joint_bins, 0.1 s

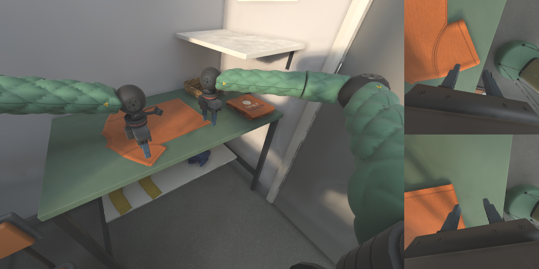R joints 91 55 -93 105 -90 88 -58, 769 -307 57, 0 0 -100, -95 -32 1, 52. L joints 106 30 -109 116 -82 75 4, 652 5 71, 0 1 -100, -98 -19 0, 52. Torso joints 519. Base. Head -21 38. Camera 144 -33 510, 73 -28 -62, -35 -94 0

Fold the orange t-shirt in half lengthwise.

128 127 128 125 129 128 129 120 128 126 128 128 126 127 135 120 128 128 128 128 128 128
